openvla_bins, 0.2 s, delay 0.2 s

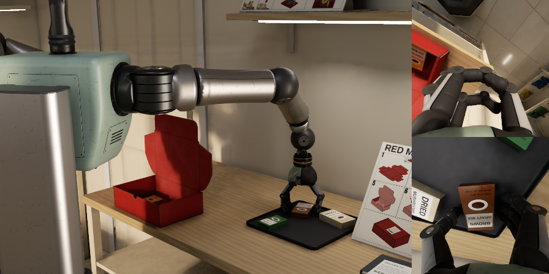R 313 231 1806, 4 97 23, -91 -6 41, 75, tips 0 -47 145, 23 46 146, 0 46 146, -23 46 146. L -426 90 1929, 2 97 24, -94 -6 34, 27, tips 0 -1 135, 23 20 91, 0 -46 146, -23 24 93. Base. Camera 685, -3 -97 -24

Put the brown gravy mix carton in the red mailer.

128 128 128 128 128 128 142 128 132 128 128 124 128 128 124 128 128 124 128 128 128 128 128 128 128 54 128 128 128 128 128 128 128 128 128 128 128 128 128 128 128
